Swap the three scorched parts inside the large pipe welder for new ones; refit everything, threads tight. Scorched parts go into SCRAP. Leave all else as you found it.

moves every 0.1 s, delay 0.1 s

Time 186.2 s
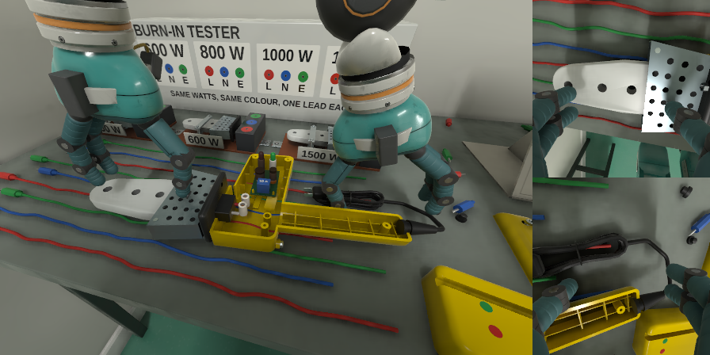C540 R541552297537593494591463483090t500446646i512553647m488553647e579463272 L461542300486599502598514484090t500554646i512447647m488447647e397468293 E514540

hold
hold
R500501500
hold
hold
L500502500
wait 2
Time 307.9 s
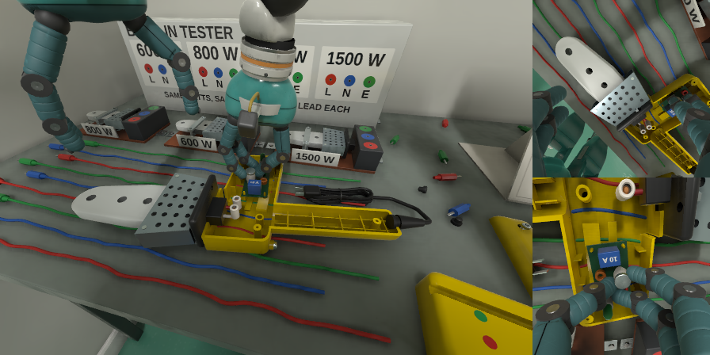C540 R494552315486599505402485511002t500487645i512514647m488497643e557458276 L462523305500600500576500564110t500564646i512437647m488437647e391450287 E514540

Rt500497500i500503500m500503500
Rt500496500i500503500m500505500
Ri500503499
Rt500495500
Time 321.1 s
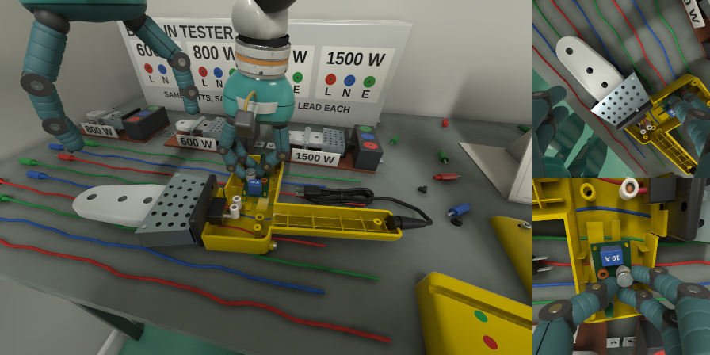C540 R495551315491599505401490511003t500490645i512517647m488503644e555457276 L462523305500600500576500564110t500564646i512437647m488437647e391450287 E514540

Rt500507497i500490496
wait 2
R501500500t500503499i500495498
R501501500t500501500i500500501
R500502500t500498500i500501500m500502500
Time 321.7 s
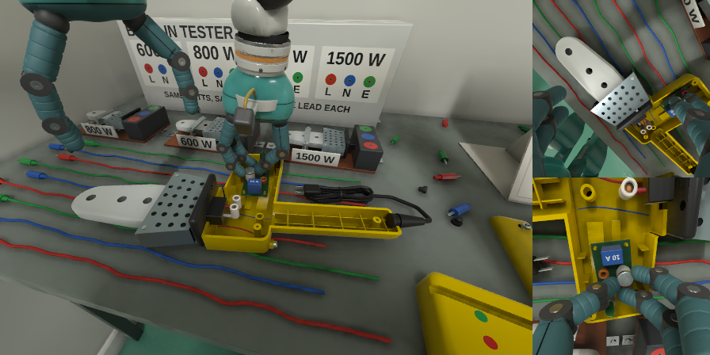C540 R495551315491599506401490511004t500490645i512518648m488503644e555457276 L462523305500600500576500564110t500564646i512437647m488437647e391450286 E514540

Rt500497500i500503500m500503500
R500502499t500496499i500504499m500505500
Rt500496500
Rt500496500i500500499m500508501
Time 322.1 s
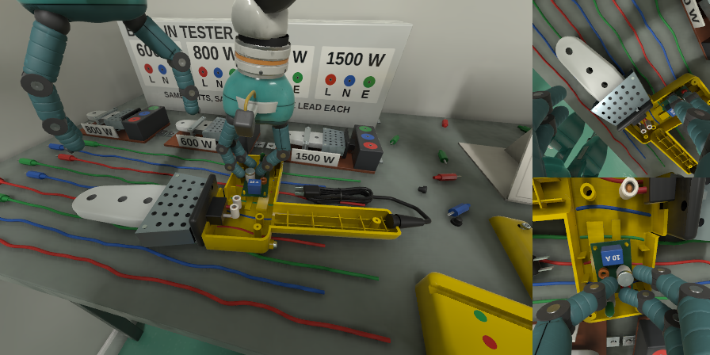C540 R495552315491599506401490511010t500487645i512521647m488506644e555457276 L462523305500600500576500564110t500564646i512437647m488437647e391451287 E514540

Ri500497500m500508502
R500499500t500498500i500495499m500507502
R500495500i500496500m500505502
R500491500t500499500i500497500
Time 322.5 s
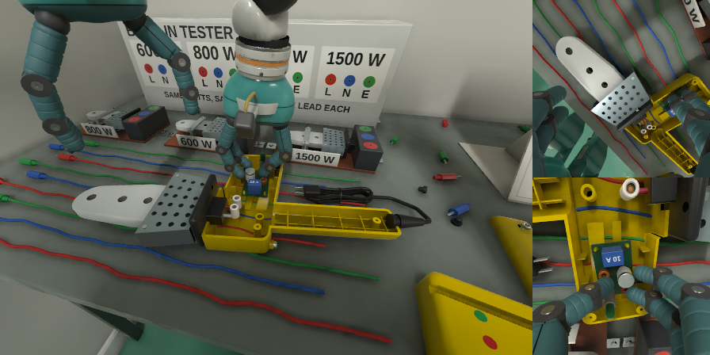C540 R495551315491599506401490511016t500483645i512519647m488514646e555457276 L462523305500600500576500564110t500564646i512437647m488437647e391451287 E514540

R500490500i500497500
R498491499
R495494499i500499500m500501500
R493497498
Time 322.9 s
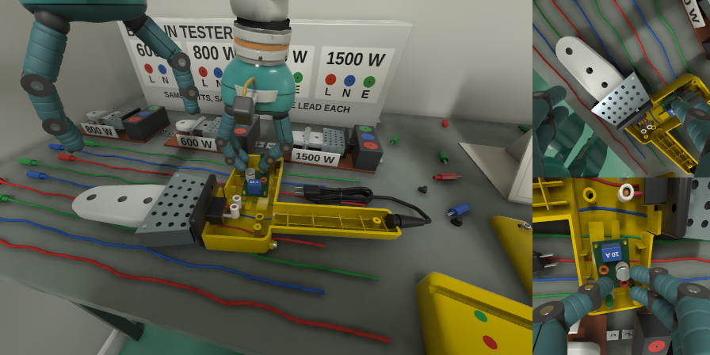C540 R494547315491599506401490511016t500483645i512516647m488515647e555454276 L462523305500600500576500564110t500564646i512437647m488437647e391450287 E514540

R492499497500500501500
R492499498
R493500498
R495501498
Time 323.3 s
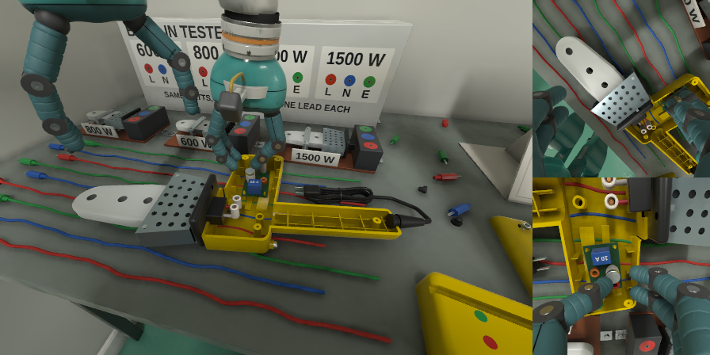C540 R490547314490599506401489511016t500483645i512516647m488516647e553454276 L462523305500600500576500564110t500564646i512437647m488437647e391450287 E514540

R497503499
R500503500
R501504499
R502504499
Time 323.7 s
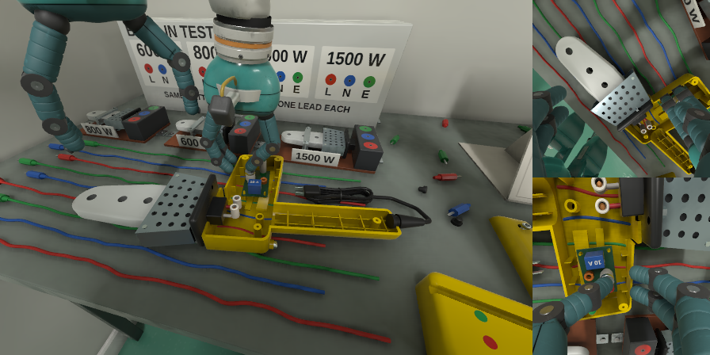C540 R490548313490599506401489511016t500483645i512516647m488516647e552455276 L462523305500600500576500564110t500564646i512437647m488437647e391450287 E514540

R502505499t500499501
R502507498500500500500
R502508498t500497502
R501510498
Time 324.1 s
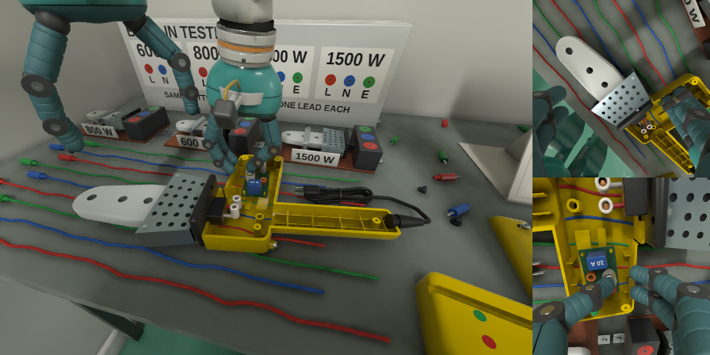C540 R491548313490599506401489511013t500486644i512516647m488516647e553455276 L462523305500600500576500564110t500564646i512437647m488437647e391451287 E514540

R501511497t500494503
R501513497t500493503
R501514497t500491504
R501516496t500489505
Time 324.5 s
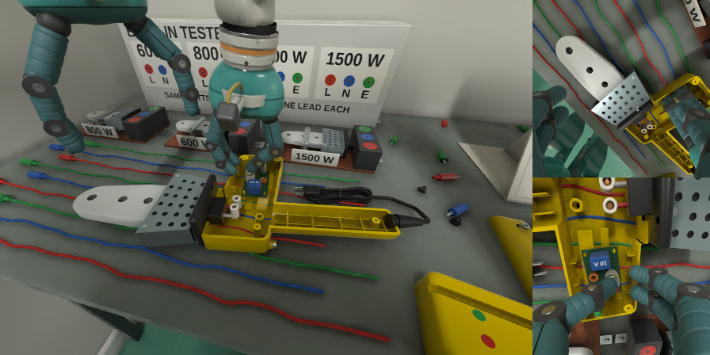C540 R491549313490599507401489511010t500489642i512516647m488516647e553455276 L462523305500600500576500564110t500564646i512437647m488437647e391451287 E514540

R501517496t500487506
R501518496t500485507
Rt500483508
R499518497t500481509
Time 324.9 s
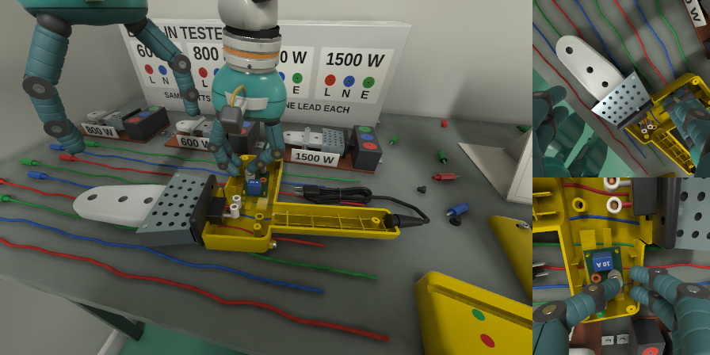C540 R492549314490599507401489511008t500491641i512516647m488516647e554455276 L462523305500600500576500564110t500564646i512437647m488437647e391451287 E514540

R500501501500500500500t500478509 L500501502
Rt500476509
Rt500478507
Rt500480505 L500498500
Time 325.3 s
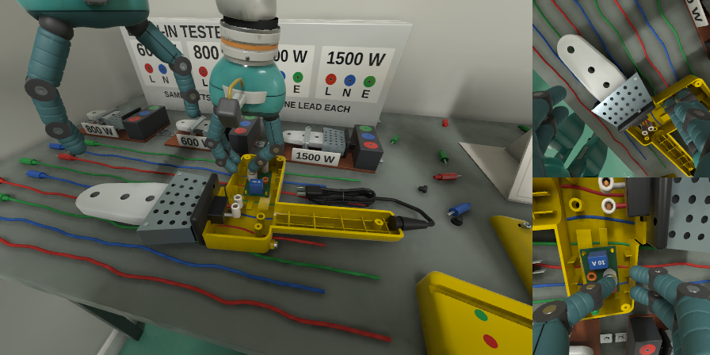C540 R491547313490599507401489511016t500484646i512516647m488516647e554454276 L461523305500600500576500564110t500564646i512437647m488437647e391451287 E514540

R504507501
hold
R504507500t500484503
R504506500t500486503
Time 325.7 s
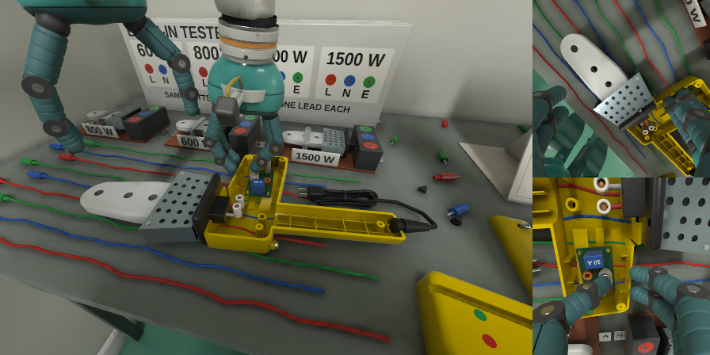C540 R491547314490599507401489511019t500481647i512516647m488516647e554454276 L461523305500600500576500564110t500564646i512437647m488437647e391451287 E514540

R503505500
R503504500t500488502
Rt500490502
R502503500t500492501
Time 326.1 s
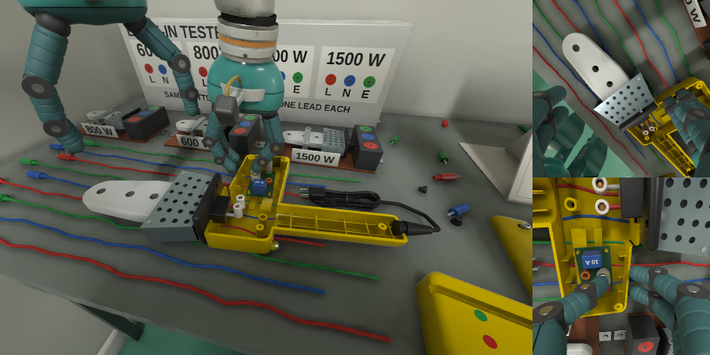C540 R491547314490599507401489511022t500477647i512516647m488516647e554454276 L462523305500600500576500564110t500564646i512437647m488437647e391451287 E514540

R502502499t500494501
R501502499t500498500
Rt500508498
R498501500t500510498
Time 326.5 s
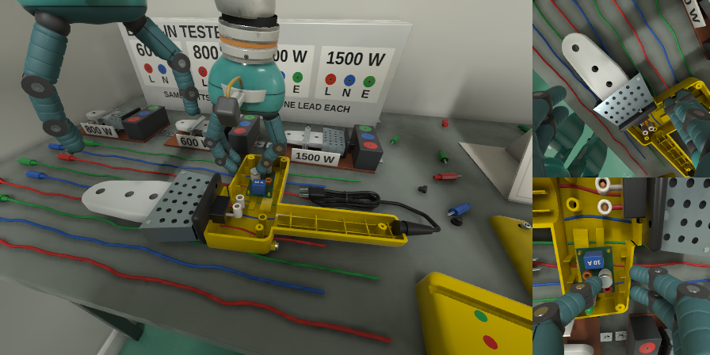C540 R491547313490599507401489511026t500474648i512516647m488516647e554454276 L462523305500600500576500564110t500564646i512437647m488437647e391450287 E514540

R498501500t500509498
R498501500
R497501500t500505498
Rt500502499
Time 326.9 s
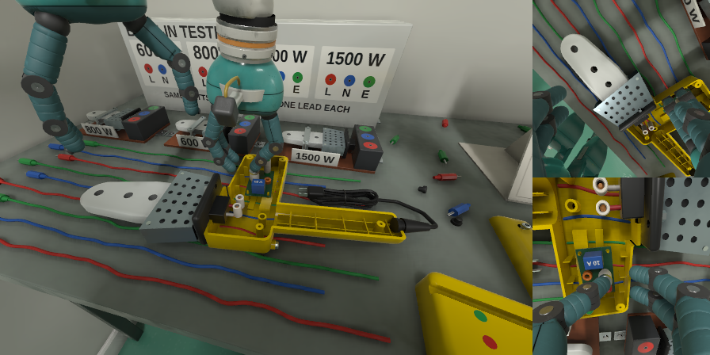C540 R490547313490599507401489511018t500482646i512516647m488516647e553454276 L462523305500600500576500564110t500564646i512437647m488437647e391451287 E514540

R499501499
hold
R500501500
hold
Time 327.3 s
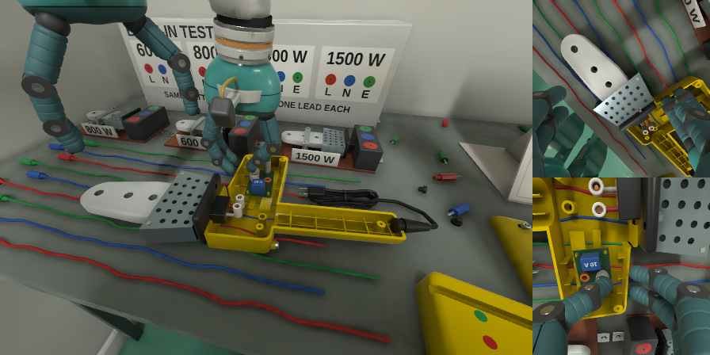C540 R490547313490599507401489511016t500483645i512516647m488516647e553454276 L462523305500600500576500564110t500564646i512437647m488437647e391451287 E514540

hold
R502500500
R505500501
R507501502
R507502501
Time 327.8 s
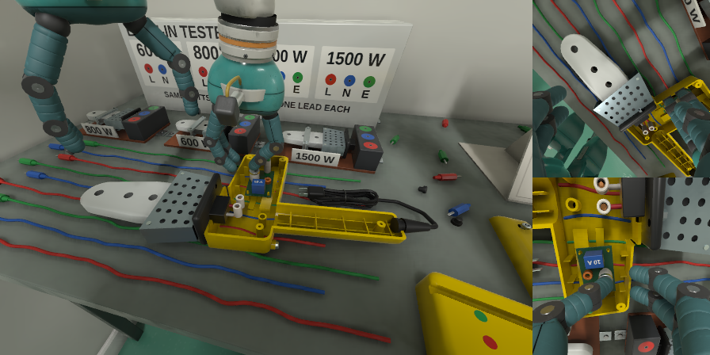C540 R492547314490599507401489511016t500483645i512516647m488516647e554454276 L462523305500600500576500564110t500564646i512437647m488437647e391451287 E514540

R508502501
R508502502
R505502501
hold
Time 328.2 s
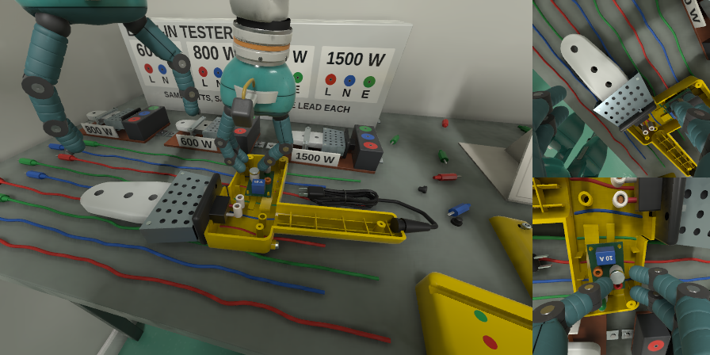C540 R495548314490599507401489511016t500483645i512516647m488516647e556454276 L462523305500600500576500564110t500564646i512437647m488437647e391451287 E514540

hold
R501501502
R503502503499500500500
R502505502
R501507500
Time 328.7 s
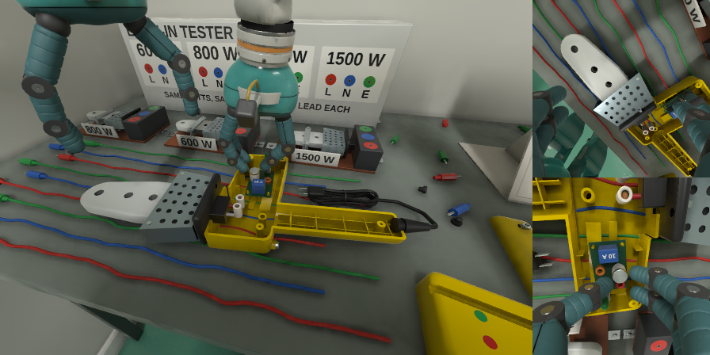C540 R496549315490599506401489511016t500483645i512516647m488516647e556455276 L462523305500600500576500564110t500564646i512437647m488437647e391451287 E514540

R500507500
R500507500
hold
hold
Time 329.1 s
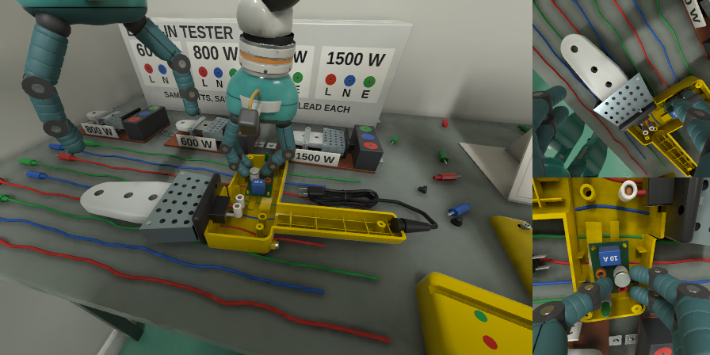C540 R496552315490599506401489511016t500483645i512516647m488516647e556457276 L462523305500600500576500564110t500564646i512437647m488437647e391451287 E514540

hold
hold
Rt500504500i500495500m500496500
Rm500495500
Rt500504500i500497500
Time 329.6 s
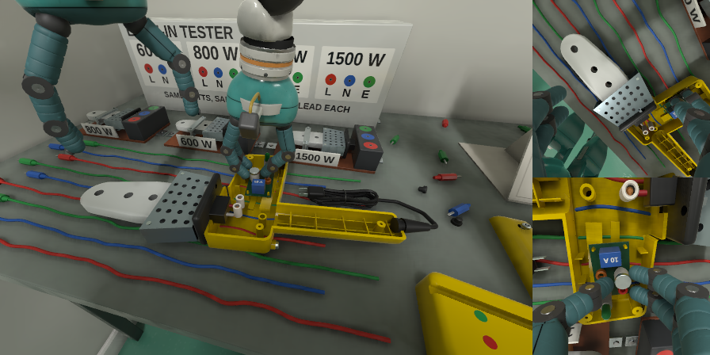C540 R496552315490599506401489511012t500485645i512515647m488514647e556457276 L462523305500600500576500564110t500564646i512437647m488437647e391451287 E514540

Ri500500499m500495500
Rt500499500m500495500
Rt500499500m500495500
Rm500495500
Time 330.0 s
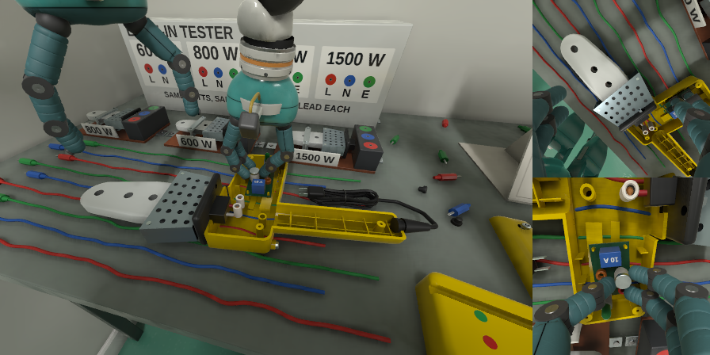C540 R496552315490599506401489511010t500485646i512516647m488508647e556457276 L462523305500600500576500564110t500564646i512437647m488437647e391451287 E514540

Rt500502499i500498499m500499499
Rt500506498i500495498m500498498
Rt500505499i500496499m500500499
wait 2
Ri500495499m500499500
hold
Rt500504499
Rt500505498i500495498m500499500
R499499500i500494498m500499500
R499497501
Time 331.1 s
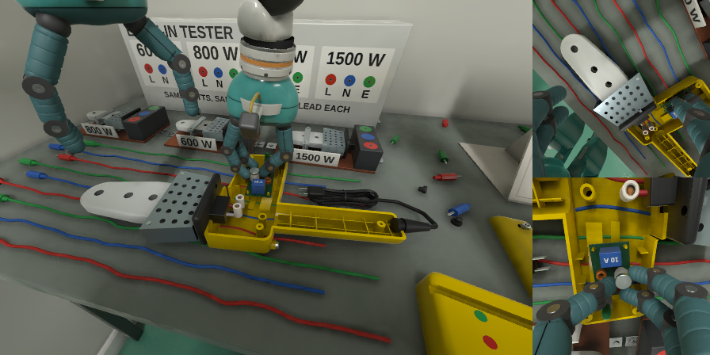C540 R496552315490599506401489511005t500488646i512515647m488505645e556457276 L462523305500600500576500564110t500564646i512437647m488437647e391451287 E514540

Rm500499500
R499498500t500506498i500493498m500498500
Rt500507497m500498499
Rt500508497i500492497m500498499
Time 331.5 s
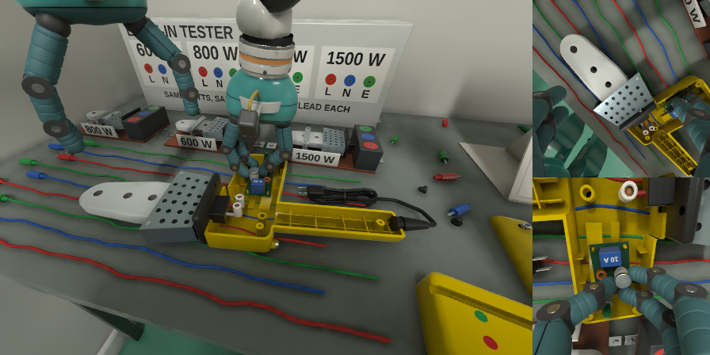C540 R495551315490599506401489511004t500488646i512515647m488502645e556457276 L462523305500600500576500564110t500564646i512437647m488437647e391451287 E514540

Rt500506497i500494498
R500500500t500502499i500498499m500500501
R500501500t500499500i500501500m500502501
Rt500497500i500502500m500504501
Rt500496500i500503500m500505500
Rt500496500i500504500m500505500
Ri500503500m500508500
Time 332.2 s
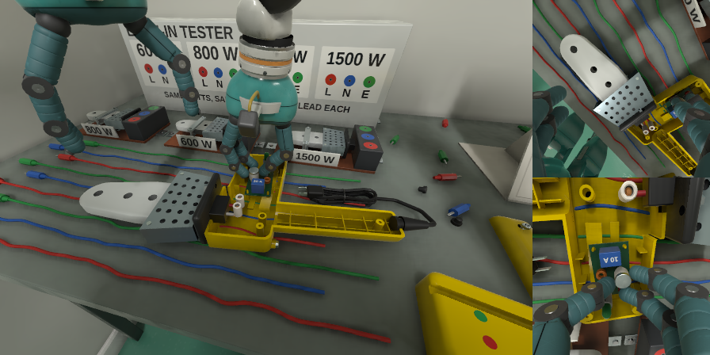C540 R495551315490599506401489511012t500484646i512518647m488507645e556457276 L462524305500600500576500564110t500564646i512437647m488437647e391451287 E514540

Rt500499500i500499500m500508501
Ri500498499m500507501
Rm500505501
hold
